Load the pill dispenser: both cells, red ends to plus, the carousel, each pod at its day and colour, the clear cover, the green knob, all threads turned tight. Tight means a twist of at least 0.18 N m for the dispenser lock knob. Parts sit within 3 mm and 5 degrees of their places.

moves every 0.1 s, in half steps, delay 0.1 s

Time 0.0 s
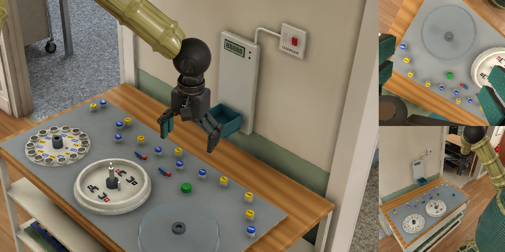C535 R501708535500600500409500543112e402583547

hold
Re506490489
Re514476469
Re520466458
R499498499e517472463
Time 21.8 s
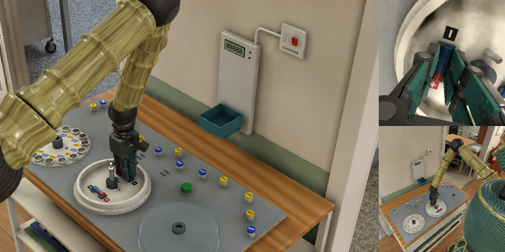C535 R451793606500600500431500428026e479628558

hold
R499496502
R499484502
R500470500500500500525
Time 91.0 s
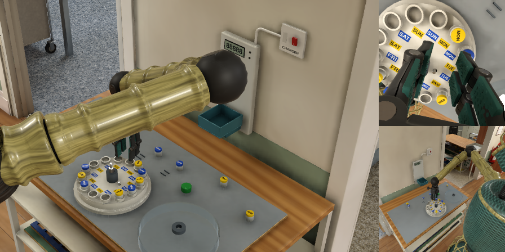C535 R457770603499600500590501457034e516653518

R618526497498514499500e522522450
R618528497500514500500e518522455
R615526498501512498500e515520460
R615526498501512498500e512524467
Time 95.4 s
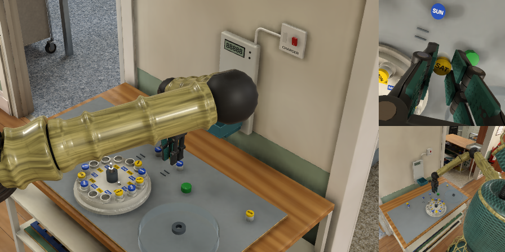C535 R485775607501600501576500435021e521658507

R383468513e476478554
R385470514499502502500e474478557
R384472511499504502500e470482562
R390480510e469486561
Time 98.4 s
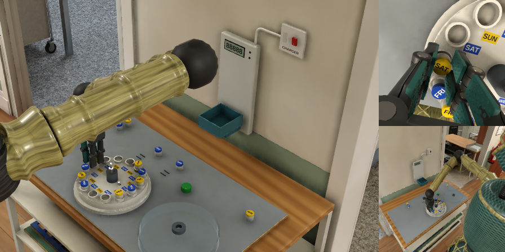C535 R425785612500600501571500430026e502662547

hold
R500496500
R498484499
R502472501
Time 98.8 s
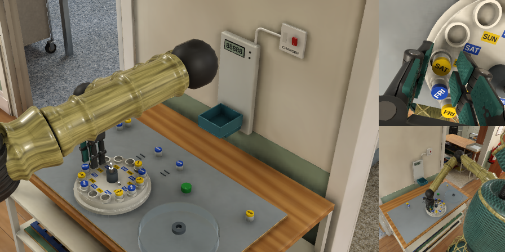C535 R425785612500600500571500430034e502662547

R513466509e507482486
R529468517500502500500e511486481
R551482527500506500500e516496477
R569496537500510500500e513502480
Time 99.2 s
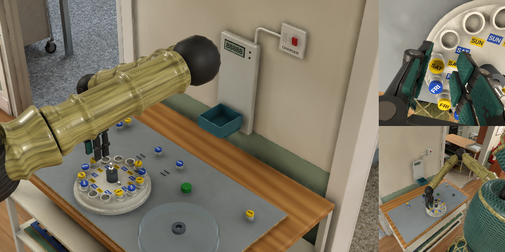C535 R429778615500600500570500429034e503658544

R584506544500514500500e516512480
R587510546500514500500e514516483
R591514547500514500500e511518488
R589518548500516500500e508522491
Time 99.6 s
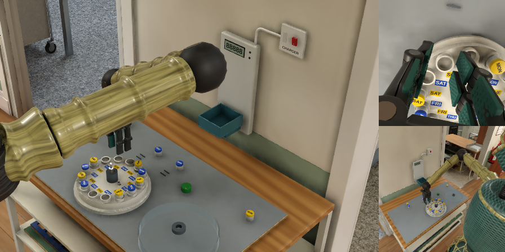C535 R447780624500600500563500423034e506660539

R589520548501516498500e506524494
R585520545501514498500e504524498
R577518540501512498500e502526504
R563518535501508498500e501520503
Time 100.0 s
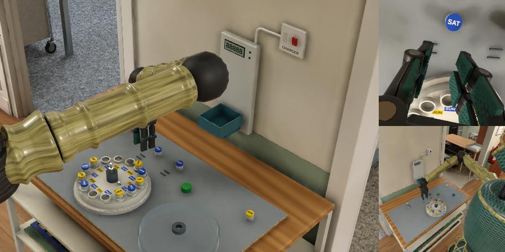C535 R466784634499600500554500416034e508665538

R544514525501504498500e497516508
R528510516e499512502
R515502510
hold
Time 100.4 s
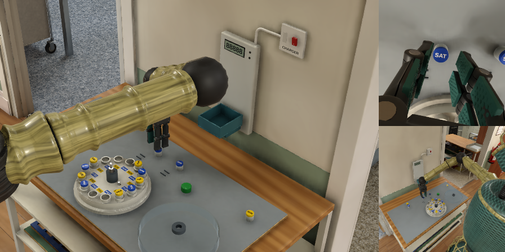C535 R475787639500600500552500414034e508669539

hold
hold
hold
hold
R499514502
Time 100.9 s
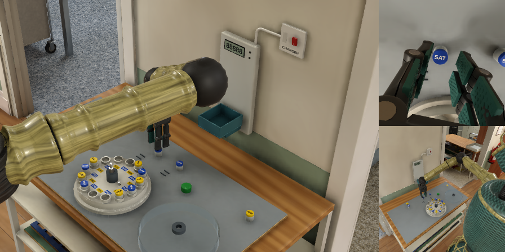C535 R475787639500600500552500414034e508669539

R497528505
R498534503
R499528502
R498520499
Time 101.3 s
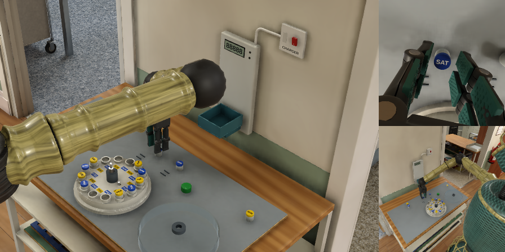C535 R475792640500600500552500414034e507672541

R498512499
hold
hold
R500500500500500500482
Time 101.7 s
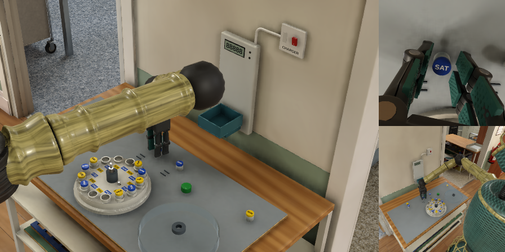C535 R475795640500600500552500414034e506674542

hold
hold
hold
R499496502
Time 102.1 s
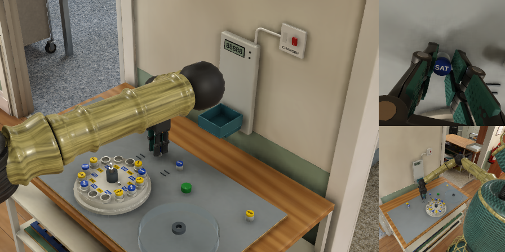C535 R475795640500600500552500414021e506674542

R499484502e503496495
R496468499e506488492
R481454489500502500500e506472487
R461446479500504500500
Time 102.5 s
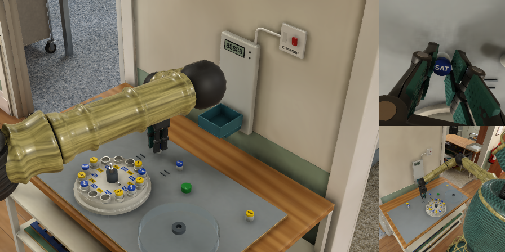C535 R474790640500600500552500414021e507672541

R439448466500508500500
R420454458499512502500e499460494
R409468453497514501500e497468498
R407478452497514501500e492470504
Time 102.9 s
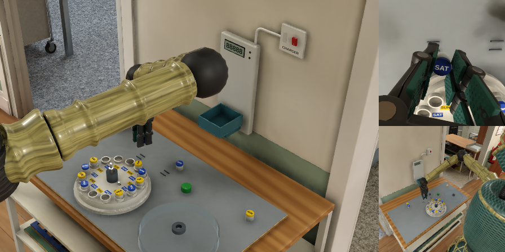C535 R460780632500600501546501411021e507663538

R405484451499514502500e488472511
R410488451499514502500e489482512
R423494460500510500500e487486515
R439502469499506502500e486494517
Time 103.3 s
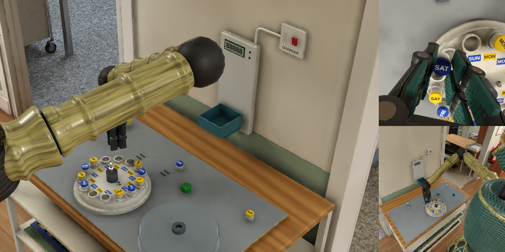C535 R441777622500600500536500407021e505657540

R460514480499504502500e490504515
R481522492e494512513
R493516496e498514506
R498506499
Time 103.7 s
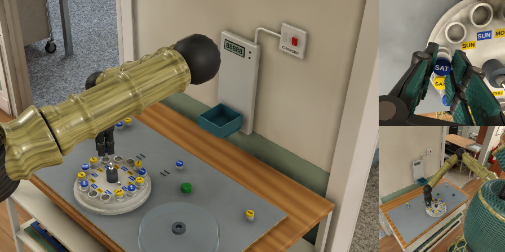C535 R433780618500600500534500406021e503657543

hold
hold
R500508500
R500518500
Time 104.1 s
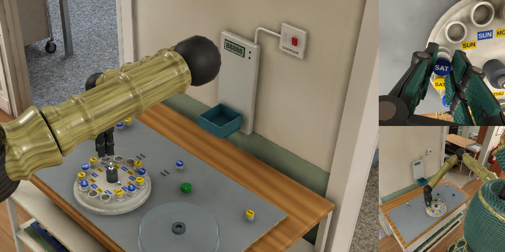C535 R433780618500600500534500406021e503658543

R500524500
R500522500
R498514499
R498508499500500500513
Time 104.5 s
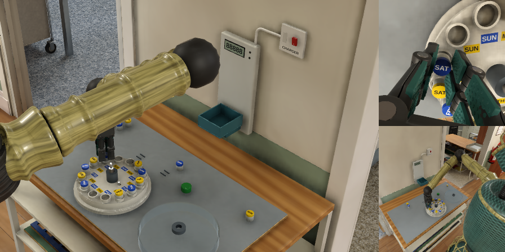C535 R433785618500600500534500406021e503660545

hold
hold
hold
R500496500e500504500
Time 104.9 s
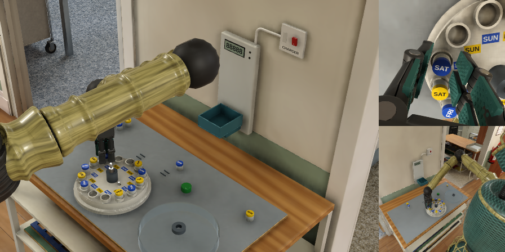C535 R433786618500600500534500406034e503661545

R500484500e504498493
R503470499e505484489
R516462491e510474478
R533462483500502500500e521476461
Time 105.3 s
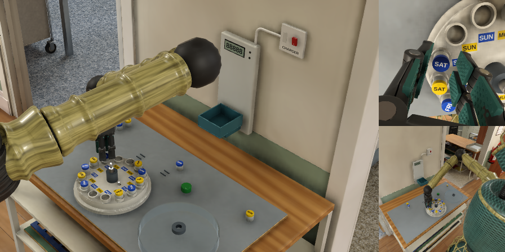C535 R434781618500600500534500406034e503659544

R559474472e530480445
R582490461500504500500e537488431
R600498452500506500500e545494412
R611500447498508499500e548502404
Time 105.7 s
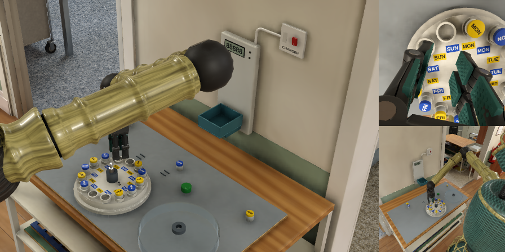C535 R448777611500600500532501405034e510655532

R616504443498508499500e545502398
R617506444500508500500e538504400
R614508444500508500500e534506400
R617508444498508499500e528506405
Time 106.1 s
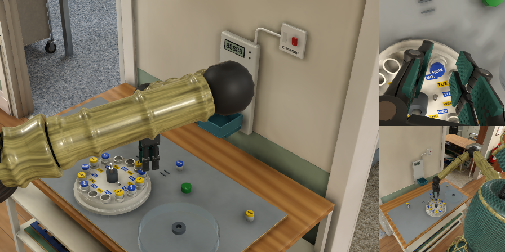C535 R473778599499600501526501403034e519656510

R616514443498508499500e524512407
R615514444498508499500e518510416
R617514444500508500500e514512418
R614514444501508498500e511514423
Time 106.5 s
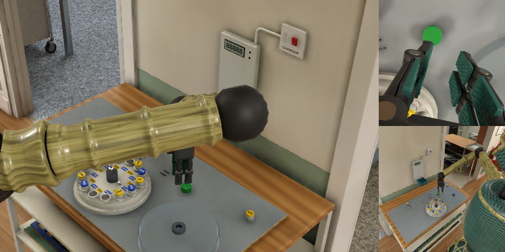C535 R499780587499600500520500402034e524658490

R616514443499508497500e509518426
R616514446499508497500e506518434
R613516446498508499500e504520440
R607514449500508500500
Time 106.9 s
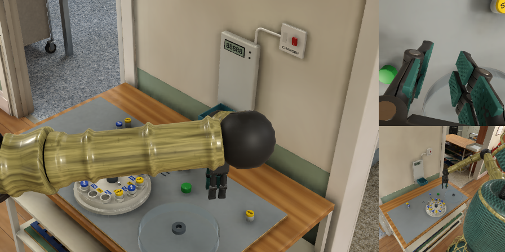C535 R524784574500600500514500401034e526661474

R593512454
R576508462499502497500
R556506475499502497500e501512481
R534502485
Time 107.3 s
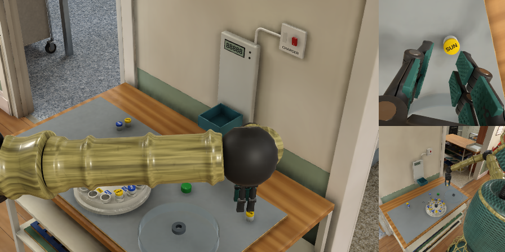C535 R544786565500600500511500401034e527664465

R516502491
R506498499
hold
hold
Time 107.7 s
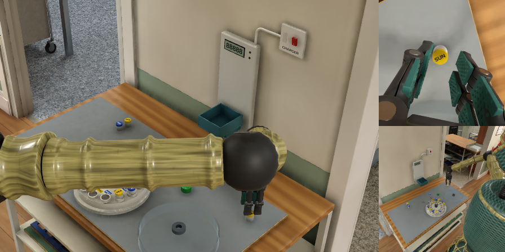C535 R547787563500600500511500401034e527666463

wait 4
R497498501
hold
hold
hold
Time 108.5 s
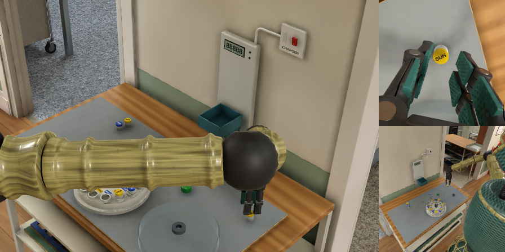C535 R547787563500600500511500401034e527666463

R499514502
R499526504
R499532504
R499528502
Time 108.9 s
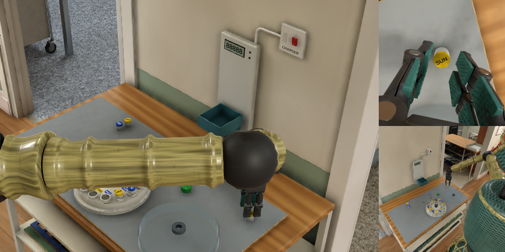C535 R547790564500600500511500401034e527666464

R498520499
R498510499500500500482
hold
R499500502
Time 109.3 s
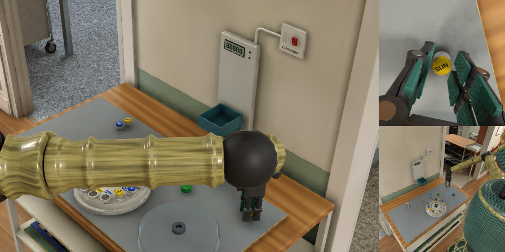C535 R547794564500600500511500401022e527668467

hold
R499496502
R498484499
R496470502
R482460509e498488492
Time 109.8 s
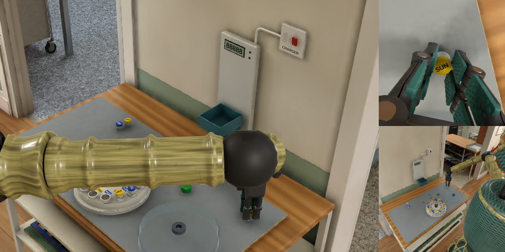C535 R547793564500600500511500401021e527668466

R463462519e498486499
R440470532500502500500e499484516
R419476545500504500500e499482531
R402480552500506500500e499484545
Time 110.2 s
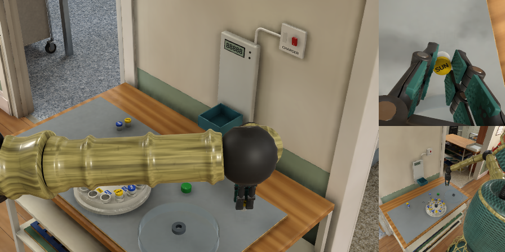C535 R540786568500600500510500401021e527664466

R394478557500506500500e496478555
R392478557500506500500e495478562
R390480559499508502500e493482568
R390478559499508502500e491482571
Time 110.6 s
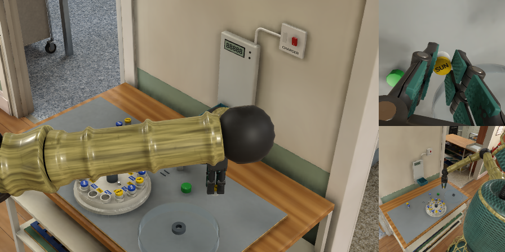C535 R518782580501600500506500400021e526660478

R390480559499508502500e489482574
R390478559502506501500e486484575
R392480557500506500500e481484581
R391484559500508500500e477486588
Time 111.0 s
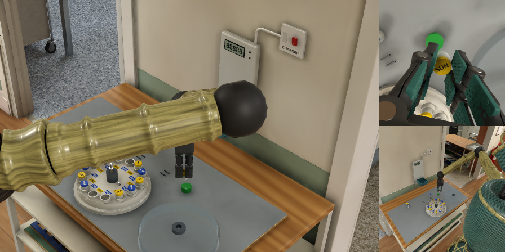C535 R495777592500600500500500400021e523656494

R390488559500508500500e473490590
R392494557502506501500e469496593
R392496557502506501500e465494592
R394500557502508501500e462502592
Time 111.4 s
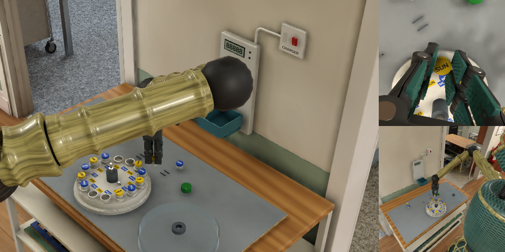C535 R471775605501600500495500400021e518653514

R401504554499506502500e461508587
R416510547499504502500e463508576
R432516536e469512561
R458520523
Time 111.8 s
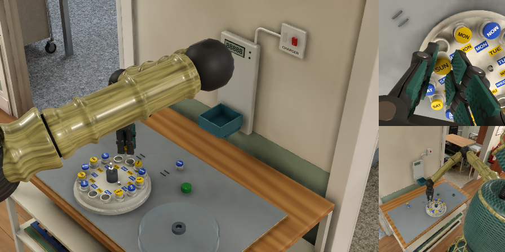C535 R449776616500600499490499400021e509654533

R479524510
R493516503
hold
hold
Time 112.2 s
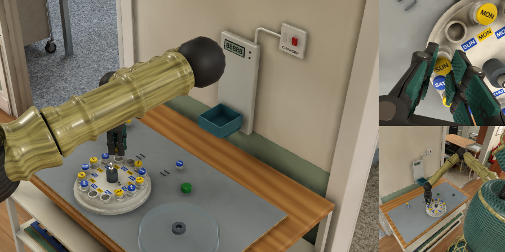C535 R443780619500600499490499401021e506657540

hold
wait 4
R500508500
R500518500
R498524499
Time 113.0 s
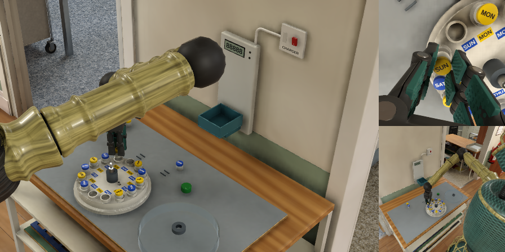C535 R443781619500600500490500401021e506657540

R500522500e499514504
R500514500e501512503
R500506500501500498513e503508499
Re500500500
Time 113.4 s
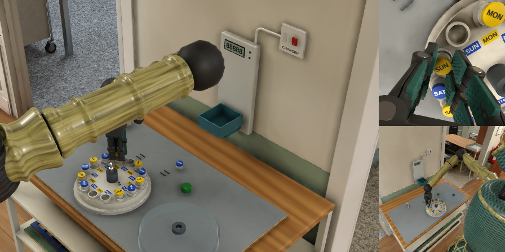C535 R443785619500600499490499401021e505660541

hold
hold
R500496500
R500484500
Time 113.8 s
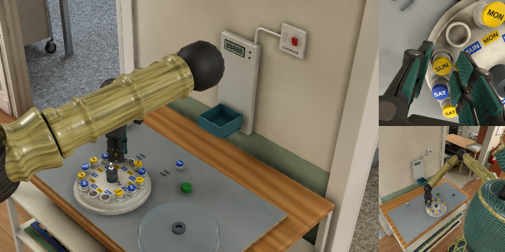C535 R443785619500600500490500401034e505660541

R502470501
R518466502500502500500
R539470500499504502500e520492467
R567482501499508502500e526500457
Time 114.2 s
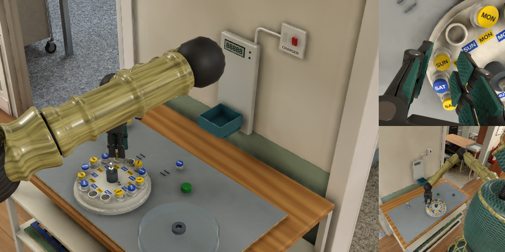C535 R445780619501600500489500401034e506656539

R590496503500512500500e526500455
R601504503500514500500e526508455
R605506505500516500500e526510455
R607516502501518498500e523520462
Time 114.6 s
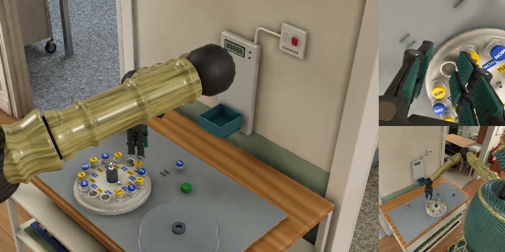C535 R463778620500600500482500402034e511657530

R604526503501516498500
R590530503500512500500
R575528503500510500500
R554522502501506498500e507518490
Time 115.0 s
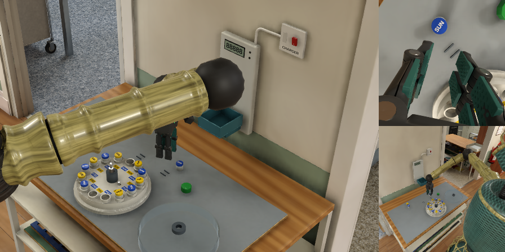C535 R485783621499600500470500405034e515661523

R535514502e506516492
R517508500
hold
hold
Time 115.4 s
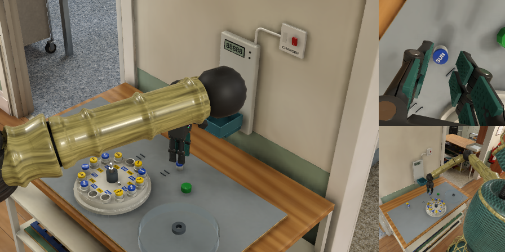C535 R494787621499600500468500405034e517665521

R499498502
hold
hold
R499514502
R499526504
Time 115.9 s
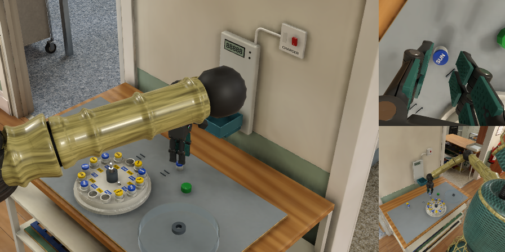C535 R494787621500600500468500405034e517665521

R499532504
R499528502
R498522499
R500512500
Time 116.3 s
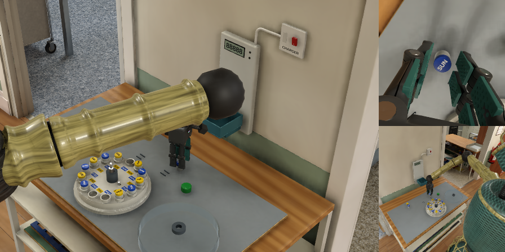C535 R494793622500600500468500405034e516668524

hold
hold
R498498499500500500482
Re501504498
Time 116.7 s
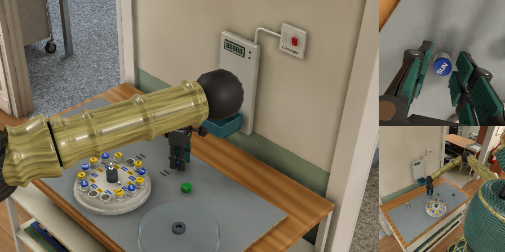C535 R494795622500600500468500405034e516669524

R499500502
hold
R499498502
R498486499
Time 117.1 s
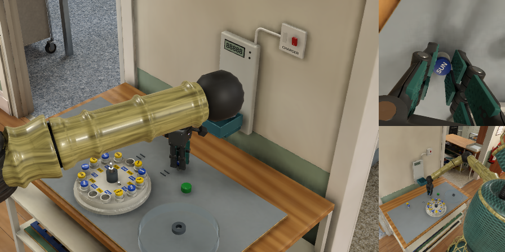C535 R494794622500600500468500405021e516669524

R496470499
R484454499500502500500e501472491
R465446495498506499500e500470493
R441442491498510499500
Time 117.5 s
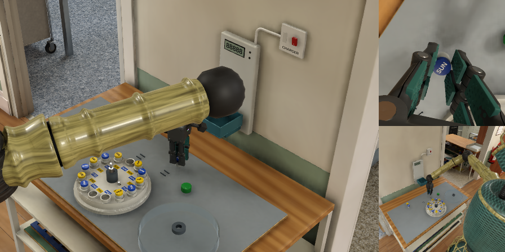C535 R492789621500600501467500406021e516665523

R423444489500514500500
R414454488499516502500
R414464488499514502500e487472515
R417480490499514502500e487484520
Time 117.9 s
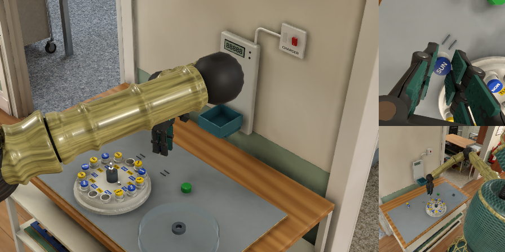C535 R477777619500600501458501409021e514656523

R419498489499514502500e485490526
R425510490500512500500e483496532
R433514491500508500500e484500530
R454520493499504502500e489508524
